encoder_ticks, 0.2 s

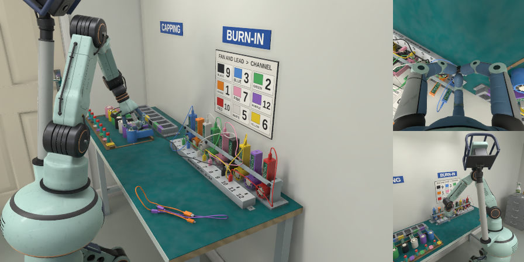R joints -55 14 118 -44 52 1, 307 269 151, 33 -25 -91, 15 97 -21, 9, tips 0 -12 132, 11 6 131, -11 7 132. Torso joints 208. Base. Camera -134 -1077 683, 45 81 -37, 87 -49 -1
1427,2204,3392,1551,2642,2063,9,0,-12,132,11,6,131,-11,7,132,208,0,0,2048

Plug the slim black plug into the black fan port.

1405,2212,3377,1560,2658,2072,5,0,-10,131,12,7,131,-7,3,129,208,0,0,2048
